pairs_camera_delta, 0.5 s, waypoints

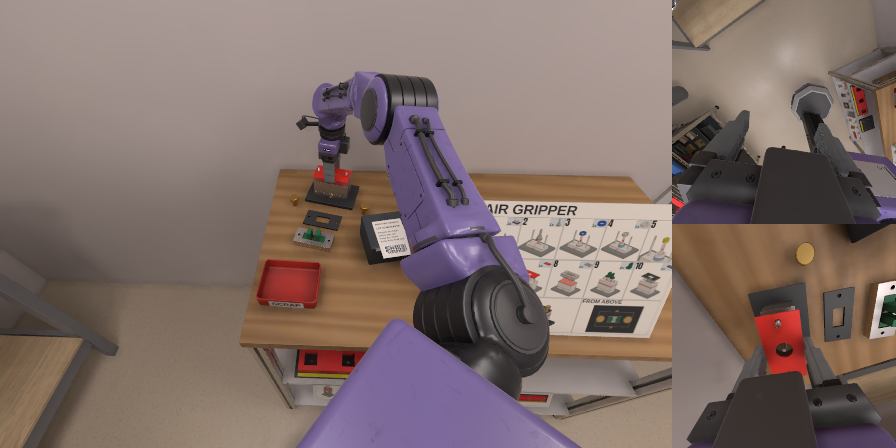R -11 -154 883, 0 65 76, -26 73 -63, 53. L -544 241 5, 0 65 76, 64 -58 50, 94. Base. Head -50 49. Camera 670, 0 -65 -76

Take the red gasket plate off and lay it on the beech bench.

R: position x=+67 y=-34 z=-28 rotation rx=+0.0 ry=+0.1 rz=+0.0 grip=-9 | L: position x=+0 y=+1 z=-1 rotation rx=+0.1 ry=+0.0 rz=+0.0 | base forward=+0 left=+0 turn_left=+0.0 | head pan=+0.1 tilt=+0.0
